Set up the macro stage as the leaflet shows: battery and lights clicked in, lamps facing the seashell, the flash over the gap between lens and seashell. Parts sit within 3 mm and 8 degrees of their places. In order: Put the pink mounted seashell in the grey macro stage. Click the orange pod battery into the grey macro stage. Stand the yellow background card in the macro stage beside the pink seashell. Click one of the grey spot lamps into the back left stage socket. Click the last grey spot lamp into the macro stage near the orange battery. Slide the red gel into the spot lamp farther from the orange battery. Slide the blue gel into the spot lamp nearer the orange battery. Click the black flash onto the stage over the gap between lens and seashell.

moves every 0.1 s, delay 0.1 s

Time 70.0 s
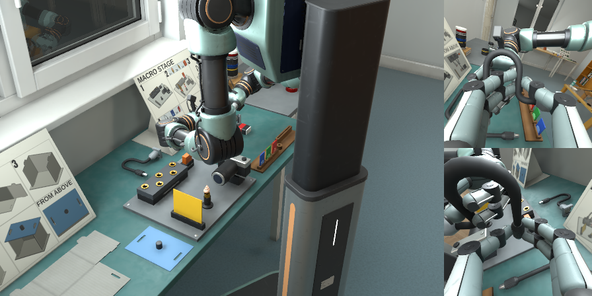C533 R497721623438534430436530571011t500485644i512513646m488513646e574663606 L503706617567507574573472437005t500513645i512490646m488492646e501670510

Lt500503499i500496499m500496499
Lt500508500i500491500m500488500
Lt500510500i500490500m500488500
Lt500507501i500492501m500490501
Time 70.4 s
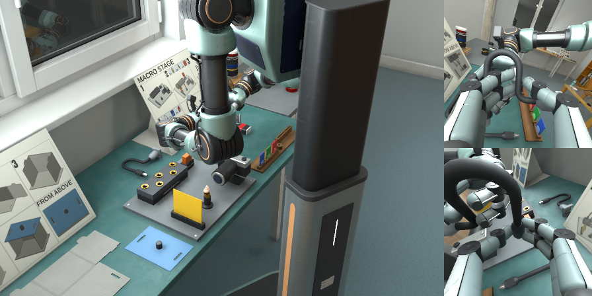C533 R497721623438534430436530571011t500485644i512513646m488513646e574663606 L503706617567507574573472437014t500517644i512486645m488487646e501670510

Li500495501
hold
L496499494
L488498484m500499500
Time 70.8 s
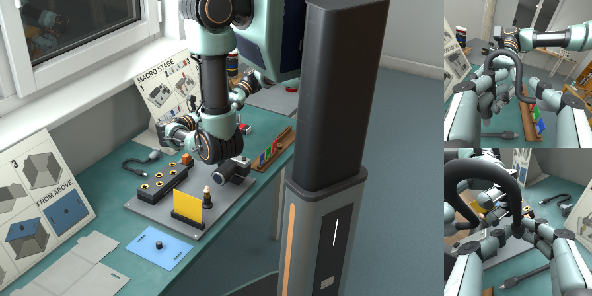C533 R497721623438534430436530571011t500485644i512513646m488513646e574663606 L503706617567507574573472437029t500524645i512478647m488478647e501670510

L482497478500500501500
L480497476499501504500
L480496480498504510500
L482496486496507518500
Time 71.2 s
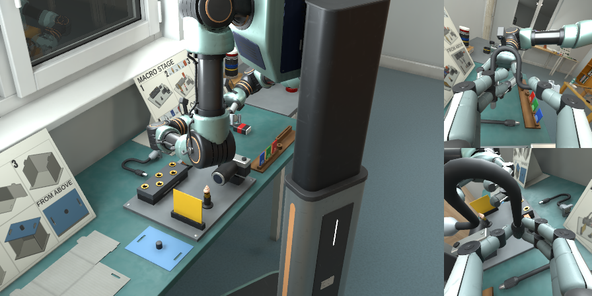C533 R497721623438534430436529571011t500485644i512513646m488513646e574663606 L496706609567510574573473437030t500524645i512478647m488477647e495669503

L484496490494509524500
L486495491493508526500
L487495491492507526500
L488495491492506527500
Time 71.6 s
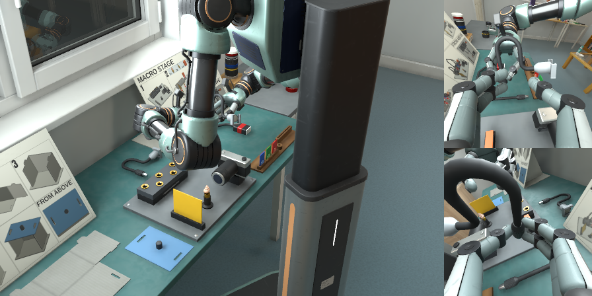C533 R497721623438534430436530571011t500485644i512513646m488513646e574663606 L488705603567537564571492430030t500524645i512478647m488477647e487668498

L488494490492505527500
L488493490492504527500
L486493489492503527500
L484492488491502527500
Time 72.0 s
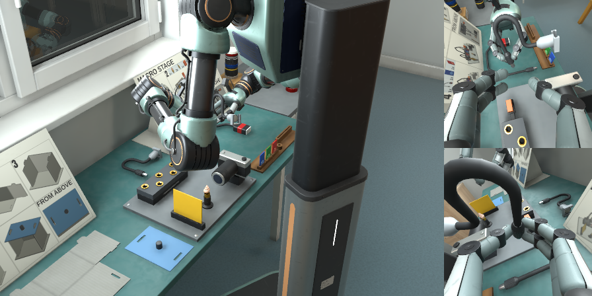C533 R497721623438534430436530571011t500485644i512513646m488513646e574663606 L482703599550568553565511425030t500524645i512478647m488477647e487667497

L482490486491501528500
L480489483490500527500
L479489482490500525500
L480490484491500520500
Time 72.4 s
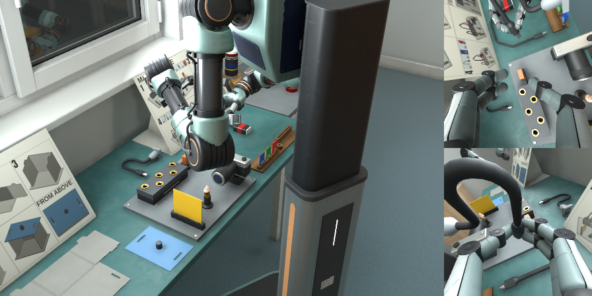C533 R497721623438534430436530571011t500485644i512513646m488513646e574663606 L473700593519589542556526421030t500524645i512478647m488477647e497669500

L485493488493500514500
L493496494
hold
L500500499
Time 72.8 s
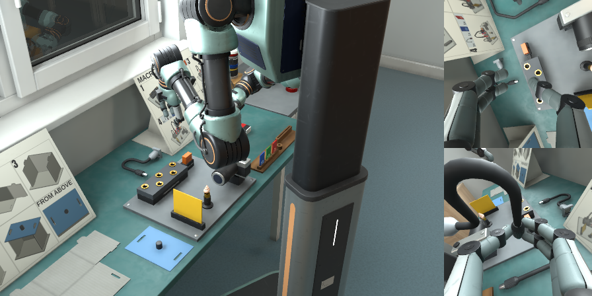C533 R497721623438534430436530571011t500485644i512513646m488513646e574663606 L466697588499594534550529419030t500524645i512478647m488477647e504669504

hold
hold
B500500502
R501499499 B501500509
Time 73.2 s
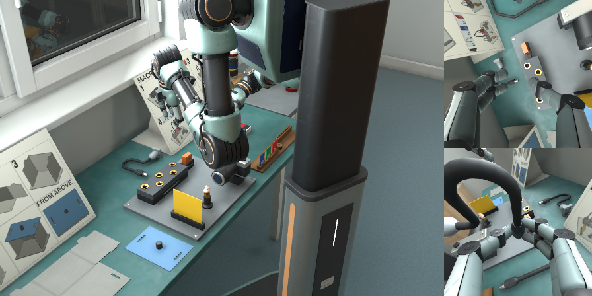C533 R497721623438534430436530571011t500485644i512513646m488513646e574663606 L466697588499594534550529419030t500524645i512478647m488477647e504669504

B502500519
B502500530
B503500539
B504500548
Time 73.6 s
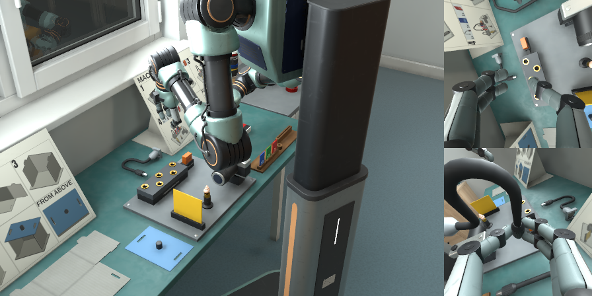C533 R492721620441534427433530568011t500485644i512513646m488513646e570663607 L463697584497594533555529421030t500524645i512478647m488477647e505669502

B505499555
B505499564
B506500570
B506500573
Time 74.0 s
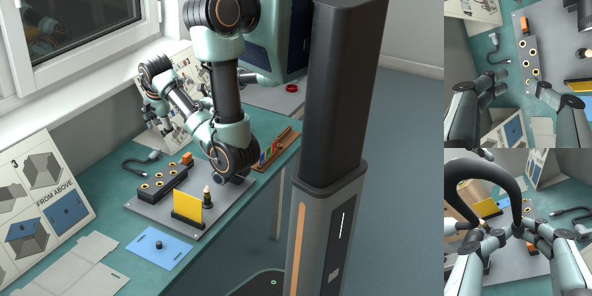C533 R478721610454534418422530556011t500485644i512513646m488513646e557663611 L455697570492594533567529432030t500524645i512478647m488477647e511669496

B506500577
B506500579
B507500582
B507500579
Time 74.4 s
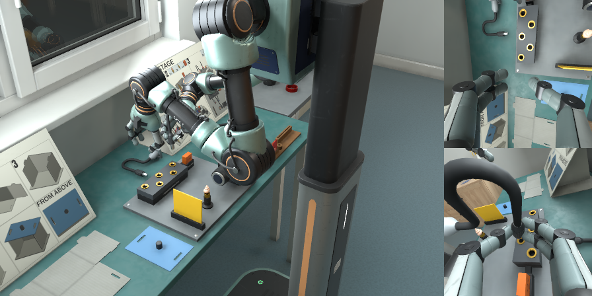C533 R461721593474534410412530536011t500485644i512513646m488513646e538663611 L448697548485594530581529449030t500524645i512478647m488477647e520669489

B506500578
B506500575
B506499571
B506499565
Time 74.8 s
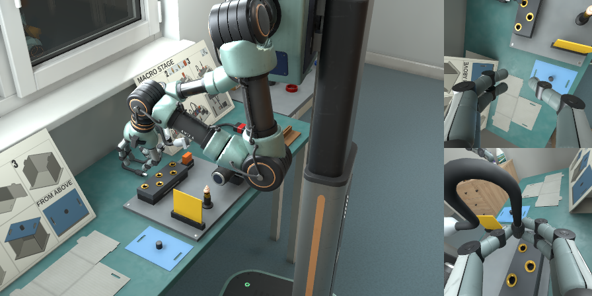C533 R449721572496534406406530515011t500485644i512513646m488513646e519663607 L447697525478594526590529469030t500524645i512478647m488477647e530669484

B505500557
L501499501499500500500 B504500549
L501499500 B503500540
B502500533
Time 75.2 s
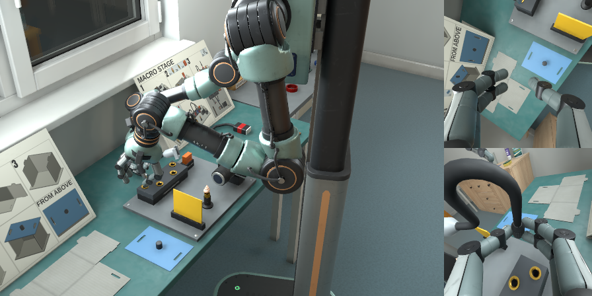C533 R443721554513534407405530498011t500485644i512513646m488513646e506663602 L449697508474594521595529485030t500524645i512478647m488477647e538669483

B502500522
B501500511
hold
hold
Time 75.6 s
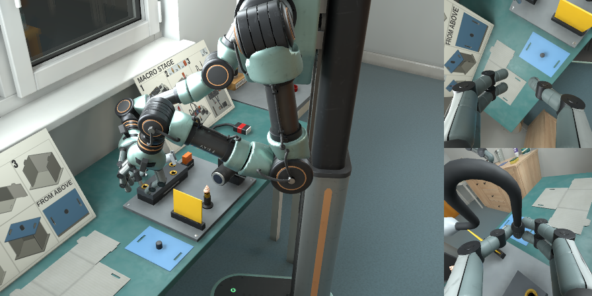C533 R442721547519534408405530491011t500485644i512513646m488513646e501663599 L451697501473594519595529492030t500524645i512478647m488477647e542669483

hold
hold
hold
R501504510506503504500
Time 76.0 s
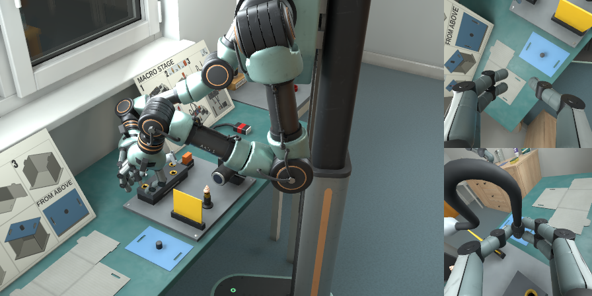C533 R442721547519534408405529491011t500485644i512513646m488513646e501663599 L451697501473594519595529492030t500524645i512478647m488477647e542669483

R502509519512507509500
R505510524515510512500
R506508525516511512500
R506508525516511512500
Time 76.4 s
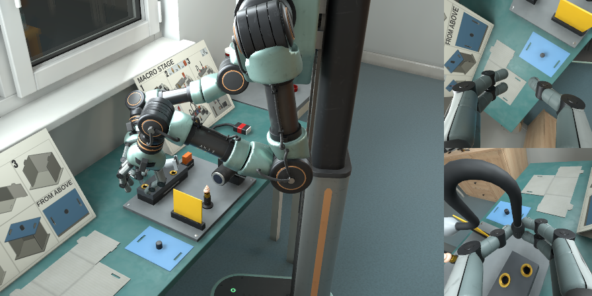C533 R442725555504552415402517506011t500485644i512513646m488513646e513668600 L451697501473594519595529492030t500524645i512478647m488477647e542669483

R505509523515511511500
R504513516510508508500
R502517510506504505500
R501511504
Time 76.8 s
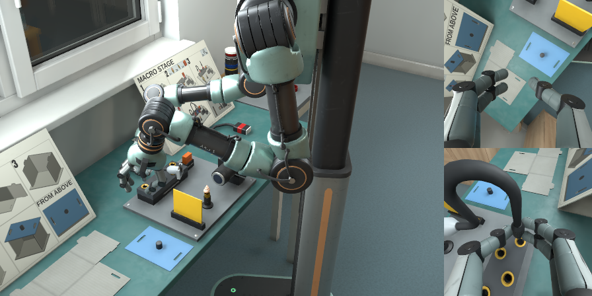C533 R444730564485566426402501521011t500485644i512513646m488513646e529671600 L451697501473594519595529492030t500524645i512478647m488477647e542669483

R501503501
hold
hold
hold
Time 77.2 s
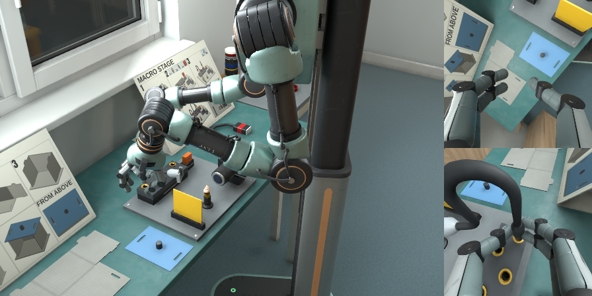C533 R444732565484567427402500521011t500485644i512513646m488513646e529671600 L451697501473594519595529492030t500524645i512478647m488477647e541669483

hold
R501503500497500501500
R501507501495501502500
R501508502496501501500
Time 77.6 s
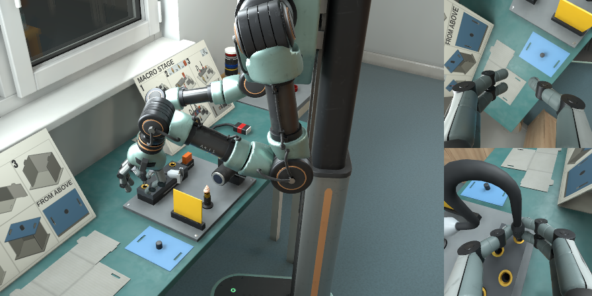C533 R444733564483565425402499521011t500485644i512513646m488513646e529671601 L451697501473594519595529492030t500524645i512478647m488477647e542669483

R501507501
R501507500
R501507500
R501504500
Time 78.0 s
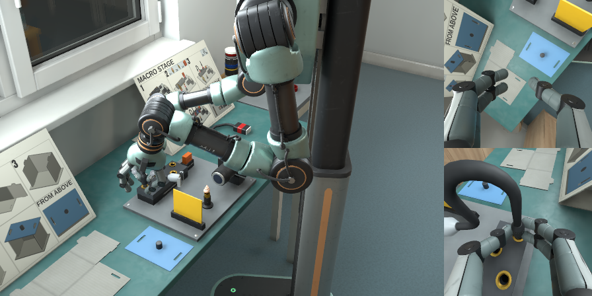C533 R444737565483563424402500522011t500485644i512513646m488513646e528671602 L451697501473594519595529492030t500524645i512478647m488477647e542669483

hold
Ri500479490m500482492
hold
R501500500
R501503500
R501506500
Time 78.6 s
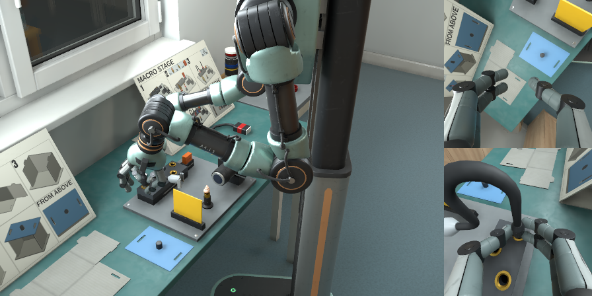C533 R444738565483563424402499522011t500485644i512513646m488513646e527671602 L451697501473594519595529492030t500524645i512478647m488477647e542669483

R501508500
R502509500
hold
R503509501t500524488i500481492m500482493
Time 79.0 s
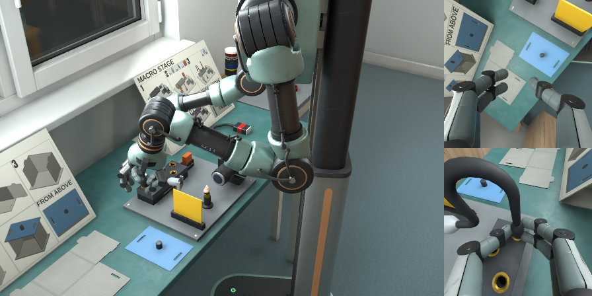C533 R444739565482562424402498522011t500484644i512512646m488511645e526671603 L452697501473594519595529492030t500524645i512478647m488477647e542669483

hold
hold
R503505501
R503501501
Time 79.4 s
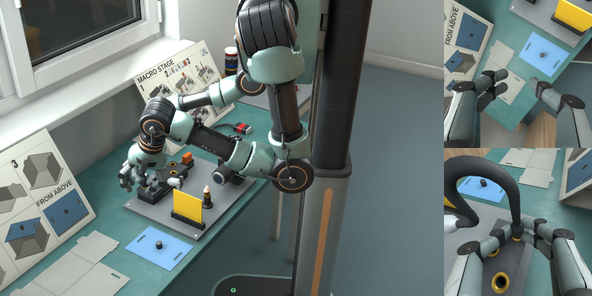C533 R444739565482562424402498522011t500484645i512512646m488511645e526671603 L452697501473594519595529492030t500524645i512478647m488477647e542669483

R502499500
R502498500
R502498500
hold
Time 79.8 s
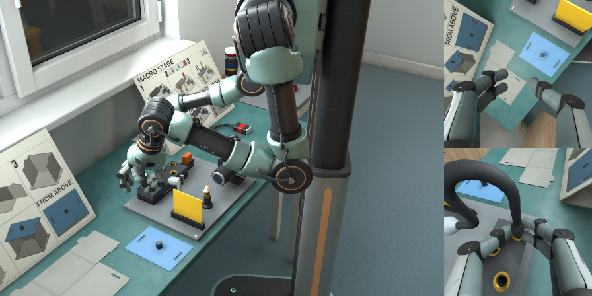C533 R444739565482563424402499522011t500485644i512512646m488512646e527671602 L451697501473594519595529492030t500524645i512478647m488477647e541669483

hold
hold
R501492500
R501486500i500481491m500481491
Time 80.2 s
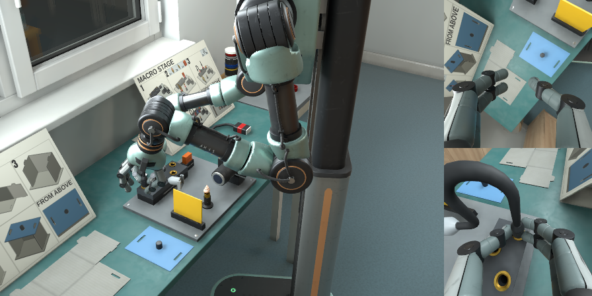C533 R444738565483563424402499522011t500485644i512512646m488512646e527671602 L451697501473594519595529492030t500524645i512478647m488477647e541669483

R501485500500499500500
R500486500
R500491501500499499500
hold
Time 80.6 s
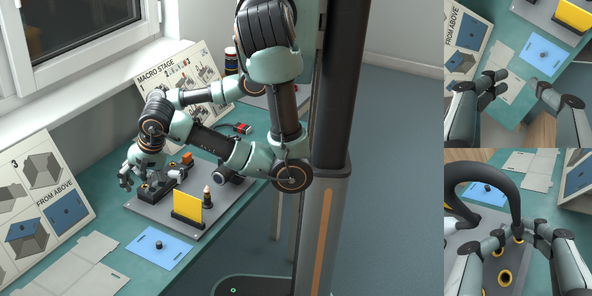C533 R444733565483563424402500521011t500485644i512512646m488512646e529671602 L451697501473594519595529492030t500524645i512478647m488477647e542669483

R500499500
hold
hold
hold
R500503500501500501500
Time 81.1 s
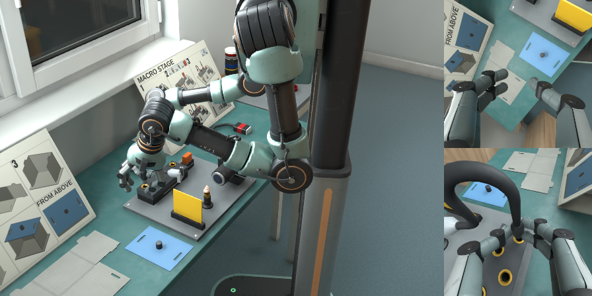C533 R444732565484563424402500520011t500485644i512512646m488512646e528671602 L451697501473594519595529492030t500524645i512478647m488477647e542669483

R500506500
R501507500
R501507500
R501507500
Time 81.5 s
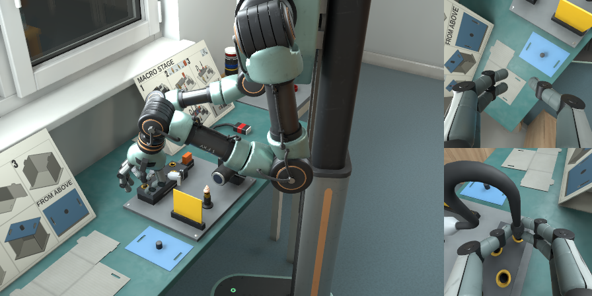C533 R444735565484564424402499520011t500485644i512512646m488512646e528671602 L451697501473594519595529492030t500524645i512478647m488477647e542669483

R501507500
R501504500m500480490
hold
hold
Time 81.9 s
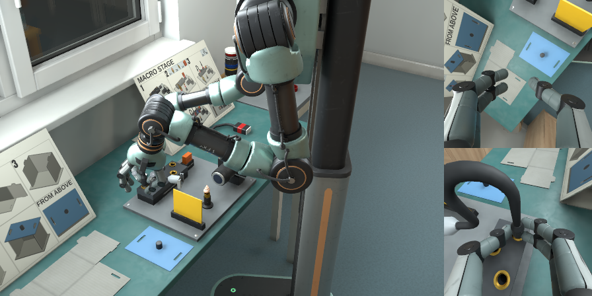C533 R444738565484564424402499520011t500485644i512512646m488512646e527671602 L451697501473594519595529492030t500524645i512478647m488477647e542669483

R501503500
R501507500
R500509500
R501510501
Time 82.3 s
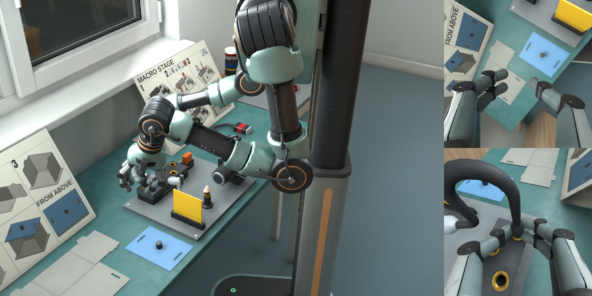C533 R444739565484563424402499520010t500484645i512512646m488511645e526671602 L451697501473594519595529492030t500524645i512478647m488477647e542669483

R502511501i500482492m500482492
Rm500484494
hold
hold
R503506501
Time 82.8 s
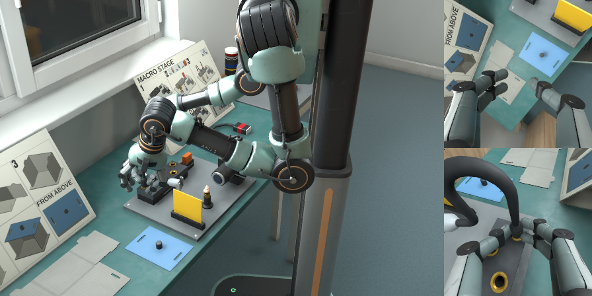C533 R443739565483563424402498520011t500483645i512511646m488510644e525670603 L452697501473594519595529492030t500524645i512478647m488477647e542669483

R503502501
R502499501
R501498501
R501498500i500482491m500482492
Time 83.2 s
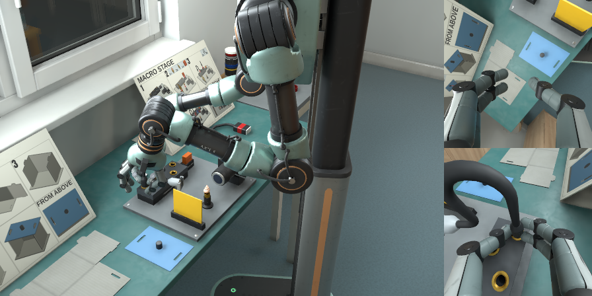C533 R444739565484563424402499520011t500484645i512512646m488511645e526671602 L451697501473594519595529492030t500524645i512478647m488477647e541669483

hold
hold
hold
R501492500
R501486500
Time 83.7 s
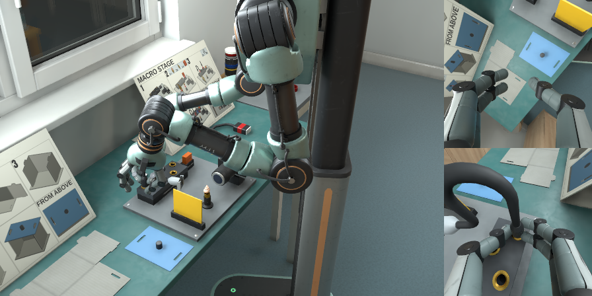C533 R444739565484564425402499520011t500484645i512512646m488511645e526671602 L451697501473594519595529492030t500524645i512478647m488477647e541669483

R501484500500498499500
R501487500501497498500
R500492500
R500497500
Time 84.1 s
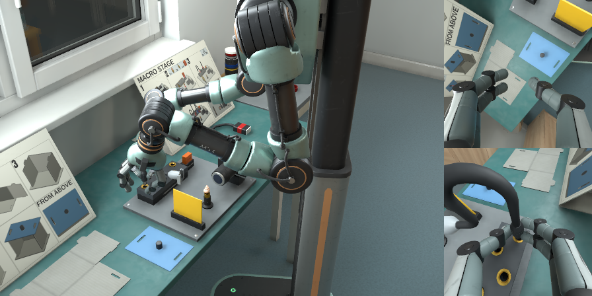C533 R444733565486564425402500518011t500484645i512512646m488511645e527671602 L451697501473594519595529492030t500524645i512478647m488477647e542669483

hold
hold
R501502500
R501506500501500499500
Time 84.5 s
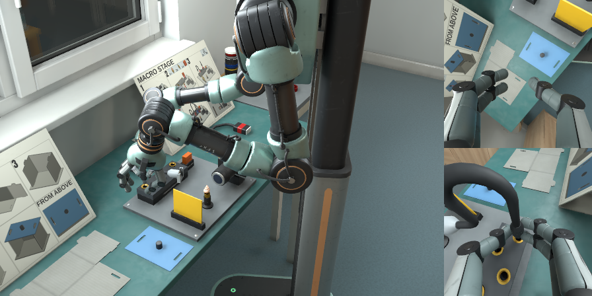C533 R444733565487565425402501518011t500484645i512512646m488511645e527671602 L451697501473594519595529492030t500524645i512478647m488477647e542669483

R501507500
R501507500
R501507500m500481491
R501507500
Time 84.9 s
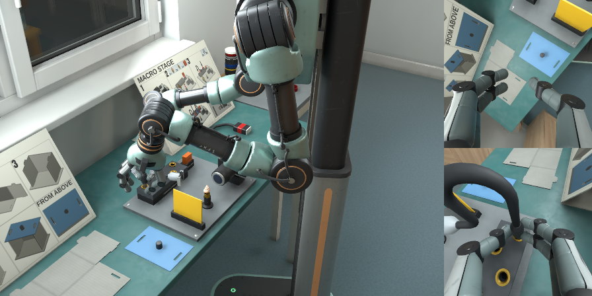C533 R444736565488565425402502518011t500484645i512512646m488511645e526671602 L451697501473594519595529492030t500524645i512478647m488477647e542669483

R501504500
hold
hold
R501504500
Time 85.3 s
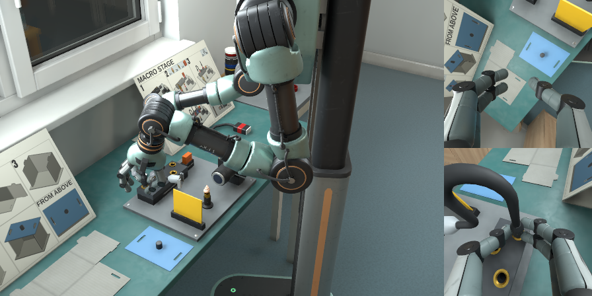C533 R444738565487565425402502518011t500484645i512512646m488511645e525670602 L451697501473594519595529492030t500524645i512478647m488477647e542669483

R501508500
R501510500
R502512500
R502513501m500484493
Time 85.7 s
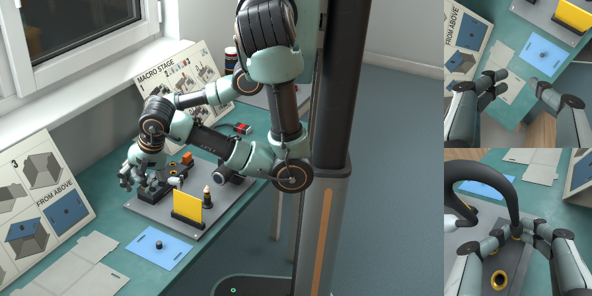C533 R443739565487565425402501518011t500483645i512511646m488510644e524670602 L452697501473594519595529492030t500524645i512478647m488477647e542669483

hold
hold
R503507501
R503502501
